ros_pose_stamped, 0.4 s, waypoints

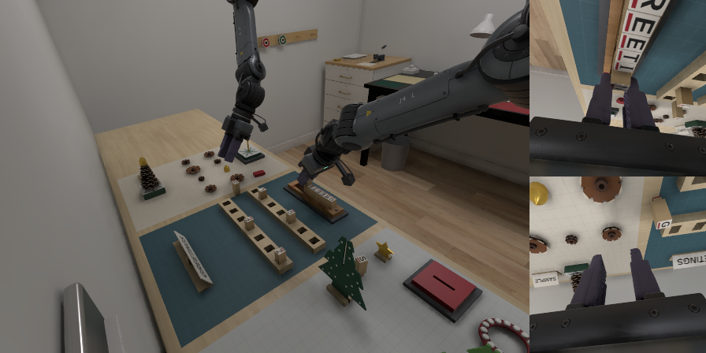R 391 -323 107, 57 4 -82, -7 100 0, 33. L 240 -112 61, 1 -56 -83, 100 1 1, 19. Base. Camera 697 416 505, -44 -73 -52, -83 55 -7
right_pose: {position: {x: 0.3908, y: -0.3231, z: 0.1072}, orientation: {x: -0.032, y: 0.953, z: 0.013, w: 0.300}}
right_gripper: {position: 0.0328}
left_pose: {position: {x: 0.2400, y: -0.1119, z: 0.0615}, orientation: {x: 0.674, y: 0.677, z: -0.206, w: 0.211}}
left_gripper: {position: 0.0187}
base: {forward: 0.0000, left: 0.0000, turn_left: 0.000}

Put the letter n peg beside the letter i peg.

right_pose: {position: {x: 0.3905, y: -0.3234, z: 0.1072}, orientation: {x: -0.032, y: 0.953, z: 0.013, w: 0.300}}
left_pose: {position: {x: 0.2405, y: -0.1101, z: 0.0474}, orientation: {x: 0.672, y: 0.678, z: -0.208, w: 0.213}}
left_gripper: {position: 0.0327}
base: {forward: -0.0001, left: 0.0005, turn_left: 0.000}
